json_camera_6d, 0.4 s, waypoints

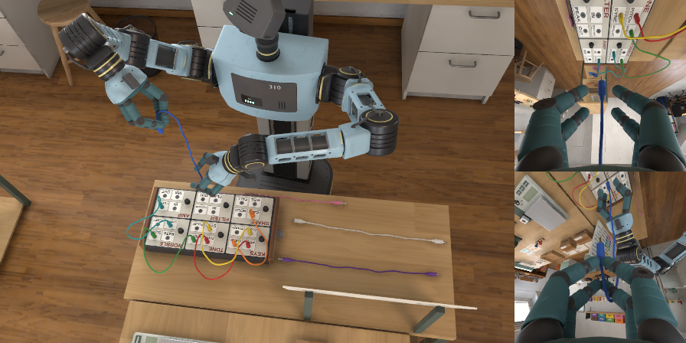R -210 -106 1015, 57 69 44, 61 -72 34, 1, tips 19 -8 131, 19 10 131, -19 6 130, -19 -6 130. L -146 19 1261, -62 29 73, -13 87 -47, 31, tips 19 24 131, 19 -24 131, -19 -24 131, -19 24 131. Base. Camera 1383, -8 -48 -87
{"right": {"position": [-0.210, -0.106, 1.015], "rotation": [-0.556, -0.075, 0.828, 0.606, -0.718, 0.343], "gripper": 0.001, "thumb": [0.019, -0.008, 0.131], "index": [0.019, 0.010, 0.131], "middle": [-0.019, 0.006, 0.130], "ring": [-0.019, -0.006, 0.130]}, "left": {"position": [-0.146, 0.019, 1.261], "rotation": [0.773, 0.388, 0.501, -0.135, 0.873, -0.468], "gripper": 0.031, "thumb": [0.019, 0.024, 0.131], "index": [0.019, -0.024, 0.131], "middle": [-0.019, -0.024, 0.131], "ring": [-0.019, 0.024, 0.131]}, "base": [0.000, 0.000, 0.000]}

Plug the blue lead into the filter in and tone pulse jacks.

{"right": {"position": [-0.210, -0.106, 1.014], "rotation": [-0.555, -0.075, 0.828, 0.606, -0.718, 0.342], "gripper": 0.000, "thumb": [0.019, 0.002, 0.127], "index": [0.019, -0.005, 0.125], "middle": [-0.019, -0.005, 0.124], "ring": [-0.019, 0.005, 0.125]}, "left": {"position": [-0.153, 0.016, 1.254], "rotation": [0.663, 0.432, 0.612, -0.134, 0.872, -0.470], "gripper": 0.015, "thumb": [0.019, 0.018, 0.130], "index": [0.019, -0.015, 0.129], "middle": [-0.019, -0.016, 0.129], "ring": [-0.019, 0.016, 0.129]}, "base": [0.000, 0.000, 0.000]}
